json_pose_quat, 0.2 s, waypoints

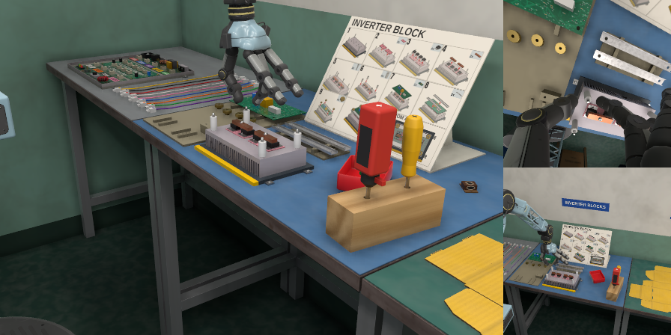R 692 -165 107, 2 -7 -100, 22 -97 8, 32, tips 0 -28 176, 30 124 157, 0 27 178, -30 120 161. Base. Camera -87 -1140 457, 58 71 -40, 78 -63 0
{"arm": {"position": [0.692, -0.165, 0.107], "rotation": [0.038, 0.993, 0.110, 0.007], "gripper": 0.032, "thumb": [0.000, -0.028, 0.176], "index": [0.030, 0.124, 0.157], "middle": [0.000, 0.027, 0.178], "ring": [-0.030, 0.120, 0.161]}, "base": [0.000, 0.000, 0.000]}

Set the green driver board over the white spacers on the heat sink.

{"arm": {"position": [0.727, -0.138, 0.126], "rotation": [0.033, 0.974, 0.222, 0.003], "thumb": [0.000, -0.028, 0.175], "index": [0.030, 0.125, 0.157], "ring": [-0.030, 0.123, 0.158]}}
